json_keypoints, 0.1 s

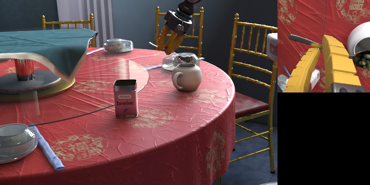R 479 -278 919, 42 -28 -87, -90 -4 -42, 13. Camera 915 1210 1254, -20 -93 -31, -97 23 -5
{"arm": {"points": [429.4, -244.7, 1023.4, 494.6, -277.2, 926.5, 464.4, -278.5, 912.4]}}

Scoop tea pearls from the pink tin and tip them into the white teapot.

{"arm": {"points": [423.0, -250.6, 1023.6, 485.1, -284.7, 925.6, 458.3, -285.4, 913.3]}}
